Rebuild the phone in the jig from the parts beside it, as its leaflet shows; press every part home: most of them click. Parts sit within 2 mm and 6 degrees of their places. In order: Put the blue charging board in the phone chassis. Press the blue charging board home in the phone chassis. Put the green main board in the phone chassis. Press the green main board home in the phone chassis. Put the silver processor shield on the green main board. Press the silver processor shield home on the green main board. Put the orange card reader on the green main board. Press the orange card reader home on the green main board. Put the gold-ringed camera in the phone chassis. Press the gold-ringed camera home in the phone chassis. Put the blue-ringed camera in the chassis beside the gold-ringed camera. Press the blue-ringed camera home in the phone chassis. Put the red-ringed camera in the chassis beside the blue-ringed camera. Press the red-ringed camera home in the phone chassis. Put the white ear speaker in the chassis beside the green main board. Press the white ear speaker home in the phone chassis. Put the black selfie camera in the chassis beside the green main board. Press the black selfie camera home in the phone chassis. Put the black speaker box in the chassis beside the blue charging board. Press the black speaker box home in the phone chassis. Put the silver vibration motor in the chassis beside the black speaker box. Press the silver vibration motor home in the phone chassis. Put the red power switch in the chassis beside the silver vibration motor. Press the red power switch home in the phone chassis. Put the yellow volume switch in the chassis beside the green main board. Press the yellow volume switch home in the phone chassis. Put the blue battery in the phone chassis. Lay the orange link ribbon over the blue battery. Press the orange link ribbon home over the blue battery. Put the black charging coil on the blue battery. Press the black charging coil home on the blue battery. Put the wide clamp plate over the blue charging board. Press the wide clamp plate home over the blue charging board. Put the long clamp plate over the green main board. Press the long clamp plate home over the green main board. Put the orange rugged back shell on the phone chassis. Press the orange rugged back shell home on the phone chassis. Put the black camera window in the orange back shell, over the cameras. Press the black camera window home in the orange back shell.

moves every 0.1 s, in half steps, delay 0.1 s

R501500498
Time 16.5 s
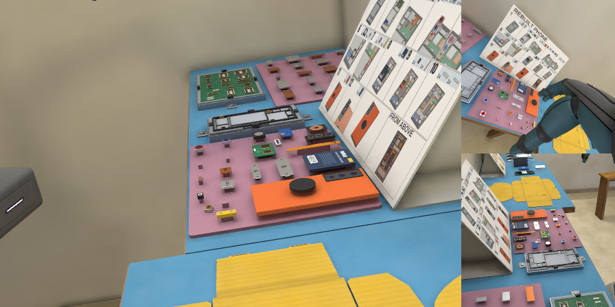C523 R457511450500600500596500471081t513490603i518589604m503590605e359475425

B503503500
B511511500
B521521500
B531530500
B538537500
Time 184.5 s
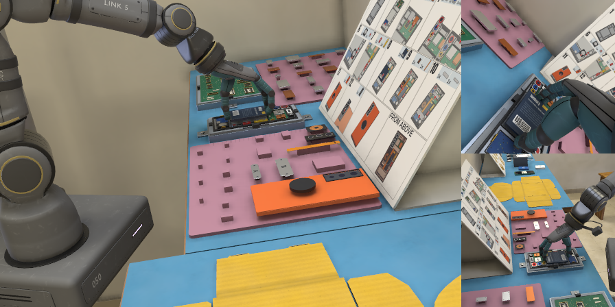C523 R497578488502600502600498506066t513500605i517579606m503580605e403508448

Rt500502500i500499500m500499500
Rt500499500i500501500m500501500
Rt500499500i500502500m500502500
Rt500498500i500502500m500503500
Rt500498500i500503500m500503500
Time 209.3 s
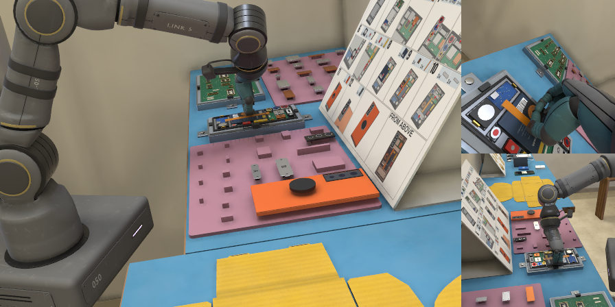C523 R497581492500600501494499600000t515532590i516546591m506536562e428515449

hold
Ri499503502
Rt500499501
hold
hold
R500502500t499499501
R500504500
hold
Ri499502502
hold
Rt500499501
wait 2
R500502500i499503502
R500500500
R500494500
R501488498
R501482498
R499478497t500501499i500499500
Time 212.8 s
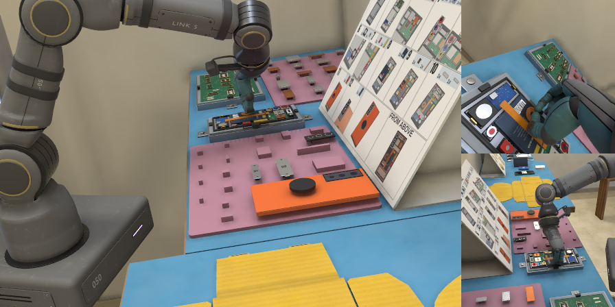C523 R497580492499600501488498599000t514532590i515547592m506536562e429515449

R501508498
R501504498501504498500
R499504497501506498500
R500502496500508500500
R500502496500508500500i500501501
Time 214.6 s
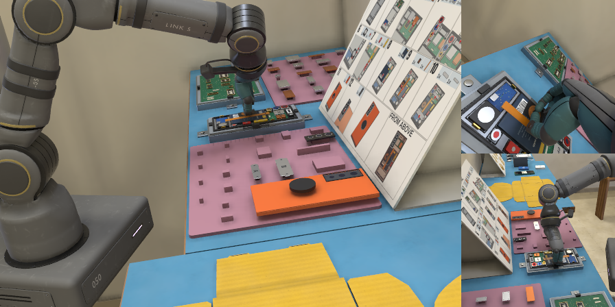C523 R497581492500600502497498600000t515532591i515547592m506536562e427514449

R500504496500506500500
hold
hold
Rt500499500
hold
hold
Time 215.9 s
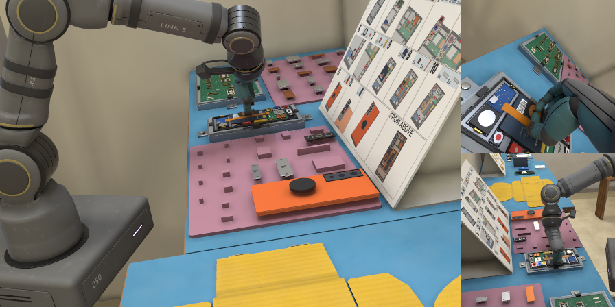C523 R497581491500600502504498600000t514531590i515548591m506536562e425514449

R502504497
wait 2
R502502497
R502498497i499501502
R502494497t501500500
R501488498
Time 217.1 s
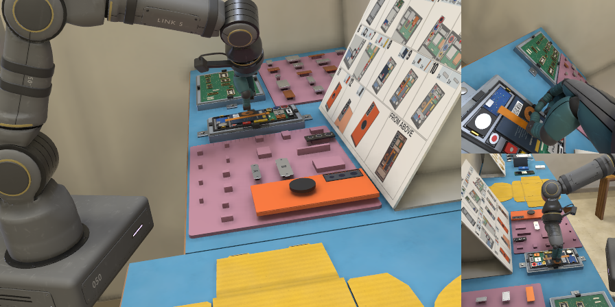C523 R497578491500600502506498600000t515532590i515548592m506536562e424513449

hold
hold
R501494498
R500490500500498500500
R502496501500490500500
R501506503500480500500
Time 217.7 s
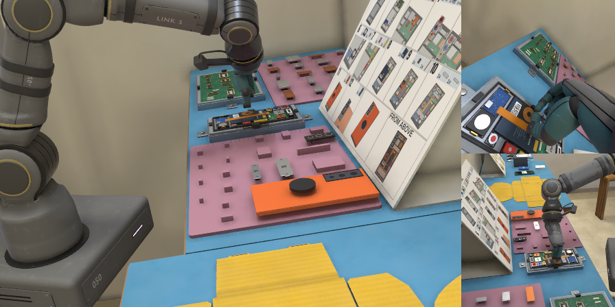C523 R497577491500600502506498600000t514532590i515547592m506536562e424513449

R500516504500472500500
R500518504500470500500
R501514503
R502508501500488500500
R501508498
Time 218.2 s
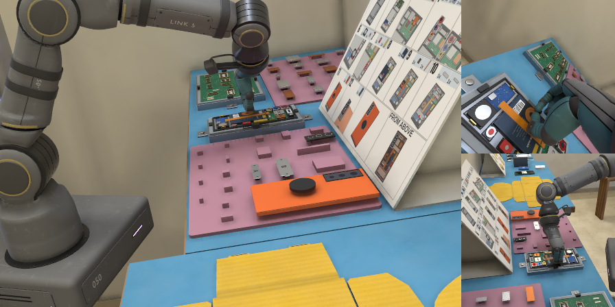C523 R497579492500600501489499599000t514532590i515547592m506536562e429515449

R500508500
R498510499
R499510497
R499506497500502500500
R500504496500506500500
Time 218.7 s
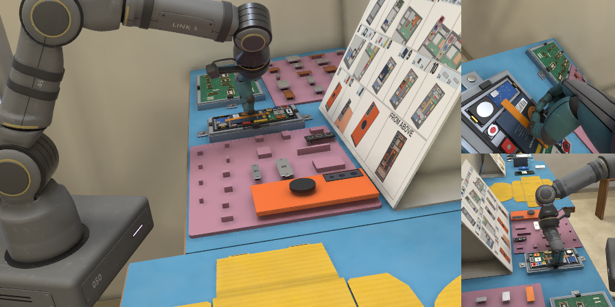C523 R497581492500600501488499599000t514532590i515547591m506536562e430516449

hold
R499502497499508502500t501500500
R499502497499508502500i500501501
R498502496500508500500
Rt501499501
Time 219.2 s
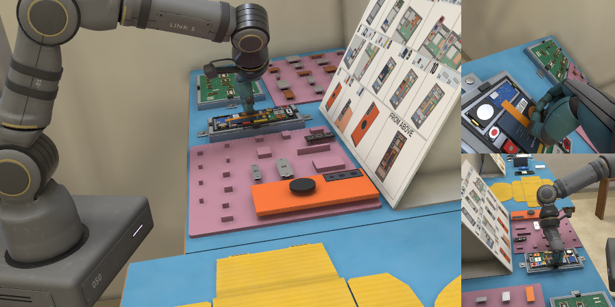C523 R497581492500600501492499600000t515532590i516547591m506536562e429515449

Rt500499501
hold
Ri499501502
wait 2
R502504497500502500500t500499501
R502504497500504500500
R500504496500506500500i499502502
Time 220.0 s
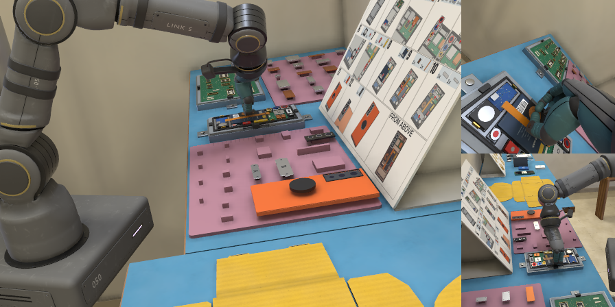C523 R497581492500600501494499600000t515532591i515547592m506536562e428515449

R500504496499506502500
R500504496499508502500
Rt499499500
R499504497500506500500
Ri499502501
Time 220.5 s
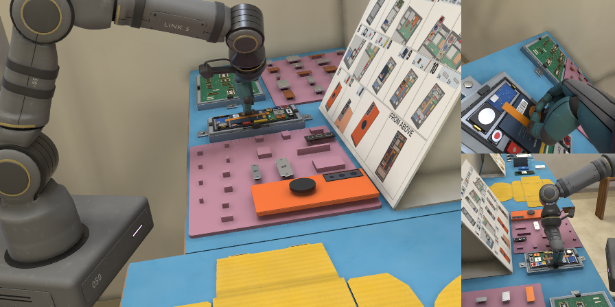C523 R497581492500600501499499600000t515531591i515547592m506536562e427514449

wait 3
Rt501500500
R499504497500504500500
R499504497500506500500
R499504497500508500500i499502502
R499504497500506500500
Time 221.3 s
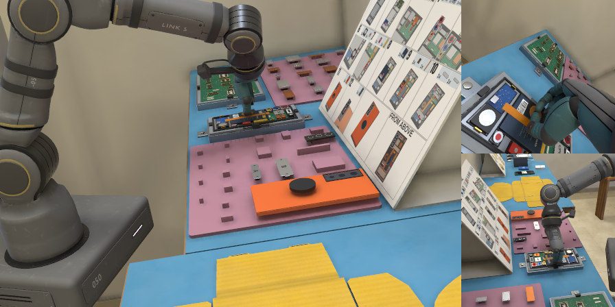C523 R497581492500600501501499600000t515531590i515548591m506536562e426514449

R499504497500506500500t500501500
hold
hold
hold
hold
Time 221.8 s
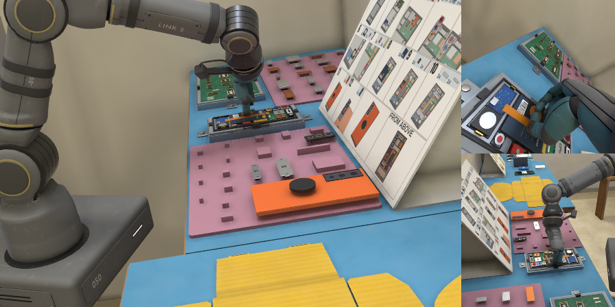C523 R497581491500600501505499600000t515531590i515548592m506536562e425513449

Rt500499500
hold
hold
Ri500501502
hold
hold
Ri499501502
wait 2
R499502497
R499498497
R499494497
R501488498i500501500
R501482498
R501478498i500500499
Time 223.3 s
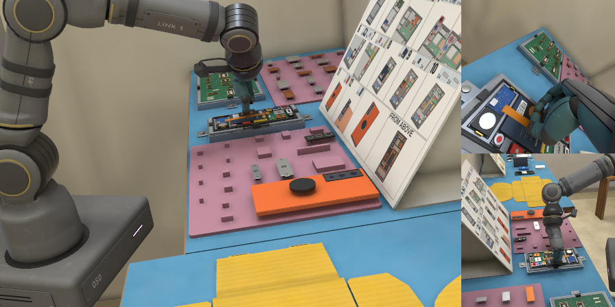C523 R497580491500600501505499600000t515531590i515548593m506536562e424513449

Ri500499499
hold
hold
hold
R501492498
R500486496500502500500t500497500i500503499
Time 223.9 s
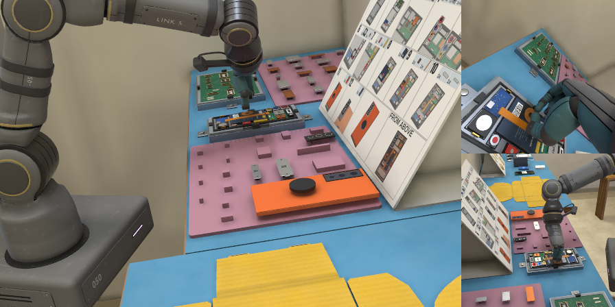C523 R497578491500600501505499600000t515531590i515547592m506536562e424513449

R503474479500516500500t499491501i499509500
R508468458500532500500
R513472438500544500500t500494500i499506500
R515484426500550500500
R517494420500550500500
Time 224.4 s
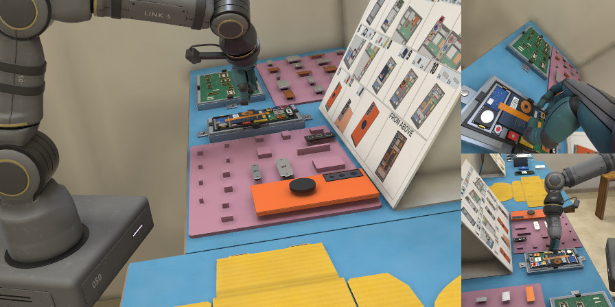C523 R498573485500600501522499597010t514523591i514556592m506536562e420511448

R518498418500550500500
R516498417500550500500
R516498417500550500500
R516500417500550500500
R518500418500550500500
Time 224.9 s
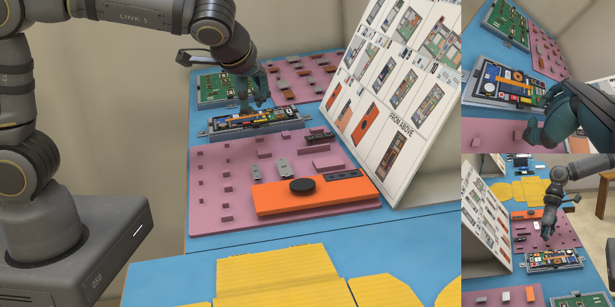C523 R501572468501600501556499583011t515523590i514556591m506536562e413510446

R518500418500550500500
R518500418500552500500
R518502418500552500500
R516502417498552499500
R516506417500550500500
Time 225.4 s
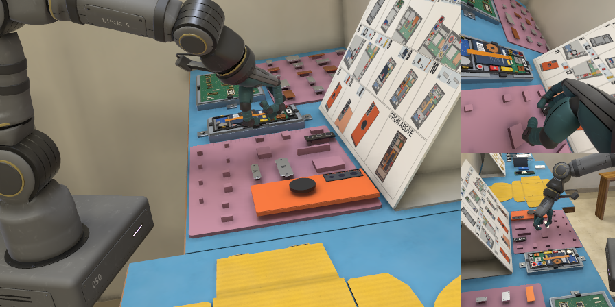C523 R504573451501600501582498558011t515523590i514556591m506536562e409509445

R518510418500550500500
R518514418500550500500
R518516421498550499500
R514520432498550499500
R511522446498548499500
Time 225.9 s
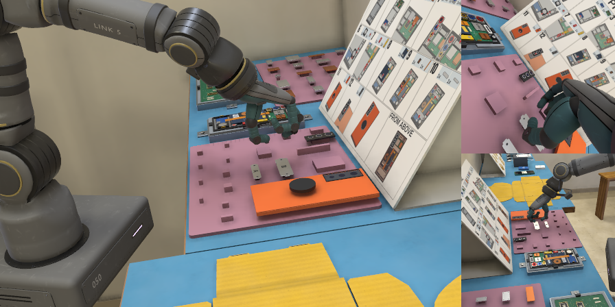C523 R508575434501600501597499525011t515523590i514556591m506536562e409509444

R506516466500534500500
hold
R501502494
hold
hold
hold
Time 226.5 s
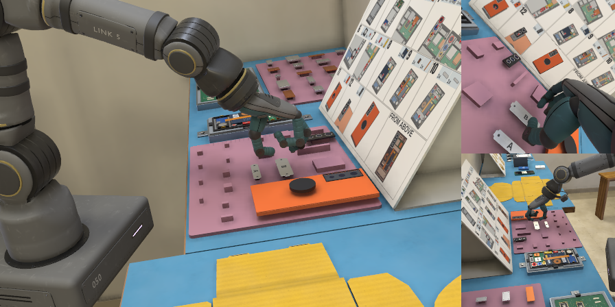C523 R508578429501600501600499507011t515523590i514556591m506536562e410509444

R501514498
R501528498
R501534498500502500500
R501530498
R501520498
R500512500
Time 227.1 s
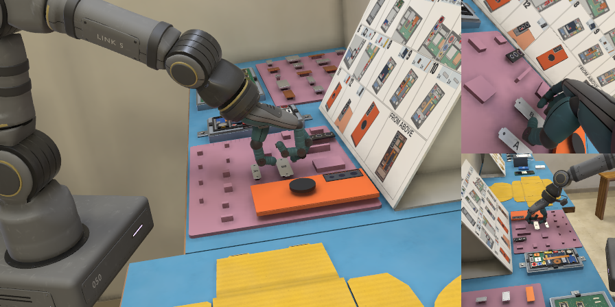C523 R509582429501600500600498506011t515523590i514556591m506536562e411509444

hold
hold
hold
Rt500505500i501495500
hold
hold
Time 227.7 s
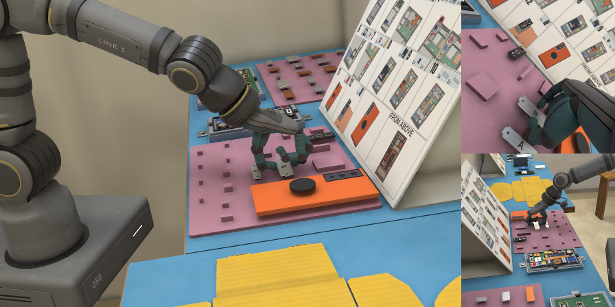C523 R509584429501600500600499506010t515523590i514556591m506536562e411509443

Rt500498500i500499500
Rt500500499i500498499m500500499
Rm500500498
Ri500498499m500500497
hold
Rm500500498
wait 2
R501494498
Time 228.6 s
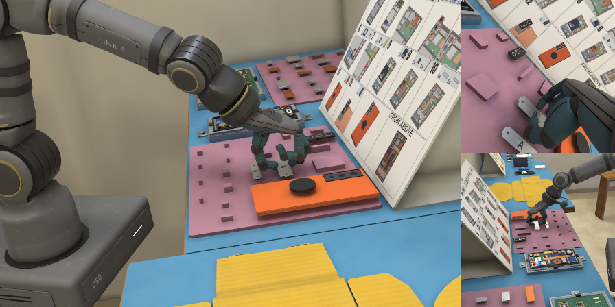C523 R509584429501600500600499506007t515525590i515553592m506537559e411509443

R501488498
R501480498
R499474502
R493464512
R485454530
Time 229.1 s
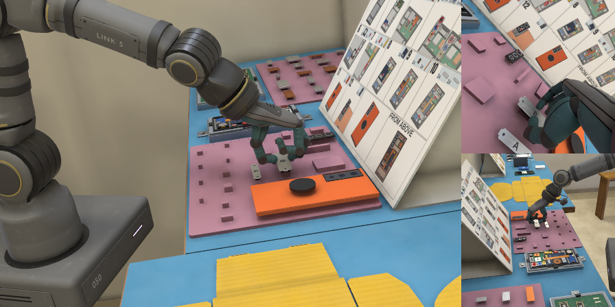C523 R508581429501600500600499506007t515525590i515552591m506536559e411509444

R472452560
R460456588
R453472605
R449486611
R449502611
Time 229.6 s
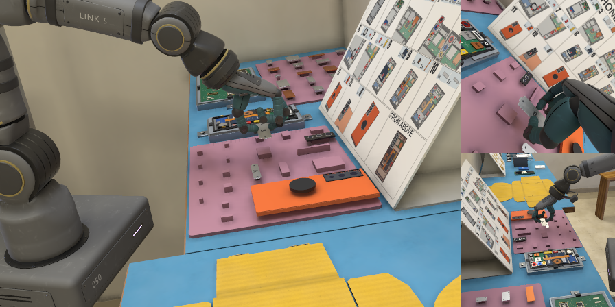C523 R502572444502600500600498506007t515525590i515552591m506536559e401508446

R448508613
R448512613
R448512613
R449514611
R451516608t500502500m500500499
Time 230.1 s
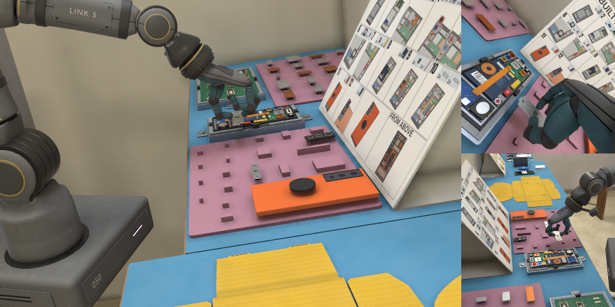C523 R491574468502600500600498506007t515525590i515552591m506536559e390509450

R457520593
R467522573
R479518543t500502499i500498499
R490510522
hold
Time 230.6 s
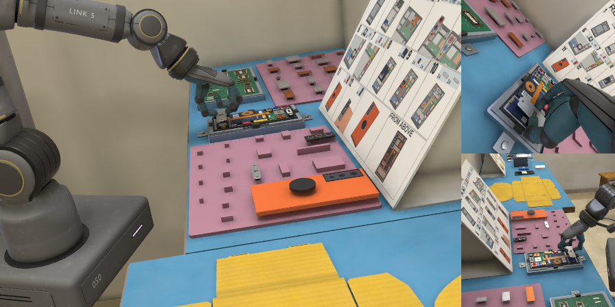C523 R484578485502600500600498506006t515525590i515552591m506536558e387510453

R500500500
Ri500499500
Rt500503501i500496501m499500505
hold
Rt500504501i500496501
Rt500504500i501495500
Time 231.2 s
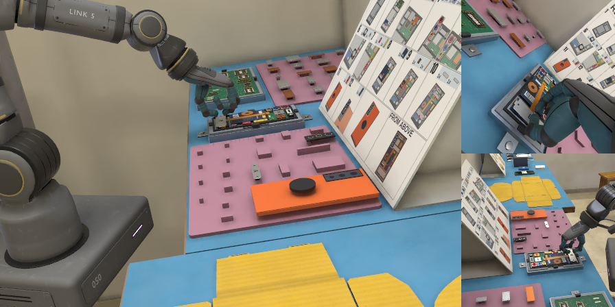C523 R484578485502600500600498506000t515529591i515548592m505536562e387510453

Rt500504500i501495500
Rt500504500
R501494498t500504500
R501490498500498500500t500499500i499504500
R501490498500486500500t500492500i499510500
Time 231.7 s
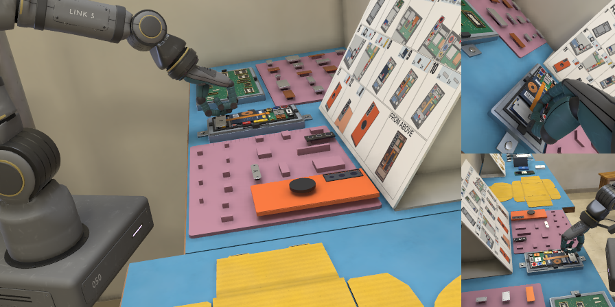C523 R484578485501600500600499506000t515534591i516544592m505536563e387510453

R501494498500470500500t499487499i498514499
R501498498500458500500t499483500i498517499
R501500498500454500500t499486500i498514499
R501502498500452500500
R501502498500452500500
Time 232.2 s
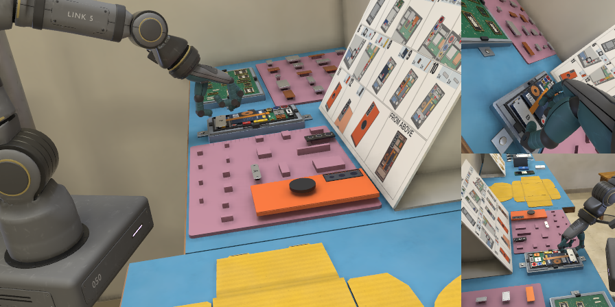C523 R484577485501600500596498529021t514516591i514563591m505536563e388509449

R501502498500450500500
R501502498500450500500
R500502500500450500500
R503502499500452500500
R501500498500452500500
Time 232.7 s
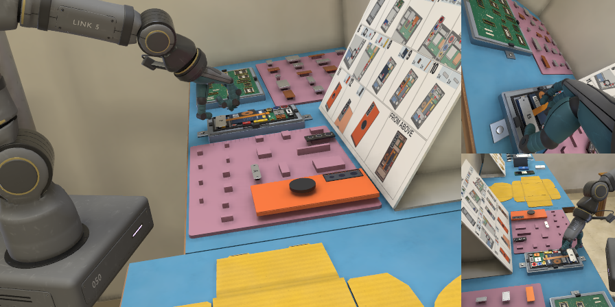C523 R484578485501600501580499560025t514514591i513566591m505536563e392509445

R501502498502452501500
R500502500502450501500
R501502498500450500500
R501502498501450498500
R501502498500452500500
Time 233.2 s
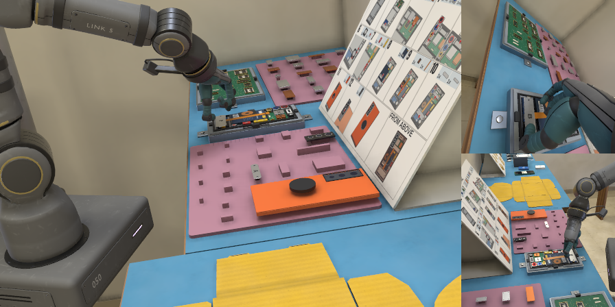C523 R484578485500600501555499584025t514514591i513566591m505536563e398508444

R501502498500452500500
R501502498500452500500
R500502500500452500500
R501502498500452500500
R501502498500450500500
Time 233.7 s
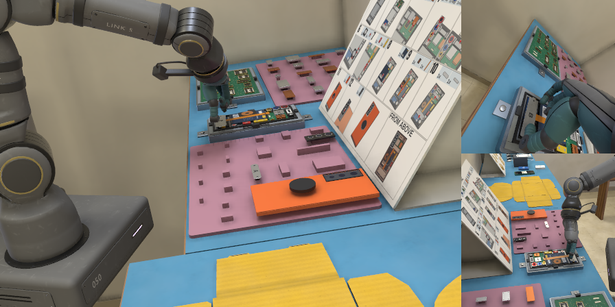C523 R484579485500600501523499597025t514514591i513566591m505536563e406509447

R501500498502452501500
R501500498502466501500
hold
R500504500500494500500
R498510499
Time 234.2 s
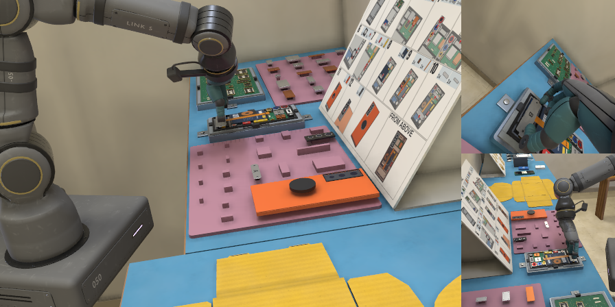C523 R484579485500600502498498600025t514514591i513566591m505536563e413510449

R500512500
R501510498
R501506498500498500500
R503502499500496500500
hold
